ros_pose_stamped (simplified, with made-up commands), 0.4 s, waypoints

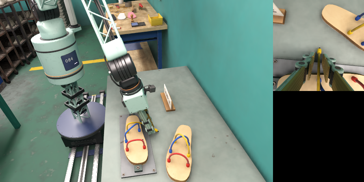R 934 -155 820, 19 17 -97, 66 -75 0, 24. Base. Camera 1294 -630 1465, -54 61 -59, 79 61 -9
pose: {position: {x: 0.9345, y: -0.1554, z: 0.8198}, orientation: {x: -0.928, y: -0.349, z: -0.120, w: 0.044}}
gripper: {position: 0.0244}
base: {forward: 0.0000, left: 0.0000, turn_left: 0.000}

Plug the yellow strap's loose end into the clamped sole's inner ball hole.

pose: {position: {x: 0.9345, y: -0.1554, z: 0.8199}, orientation: {x: -0.928, y: -0.350, z: -0.120, w: 0.044}}
gripper: {position: 0.0000}
